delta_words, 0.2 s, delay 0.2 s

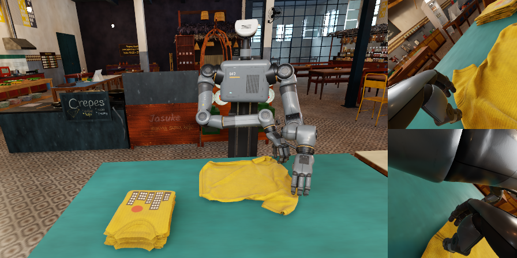R 417 514 1027, 1 100 -1, 40 -1 -92, 39, tips 16 19 123, 26 75 125, 6 75 125, -15 75 121. L 388 516 765, -1 100 -1, 41 1 91, 39, tips 16 -19 124, 26 -75 125, 6 -74 125, -15 -75 121. Base. Camera 1367, -1 32 95, 100 3 0

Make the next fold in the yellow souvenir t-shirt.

R left 2 down 13 away 3 cw 8 open 1t500500500i500500500m500500500r500500500 L left 3 down 13 near 1 close 1t500499500i500500500m500500500r500501500 B500500500
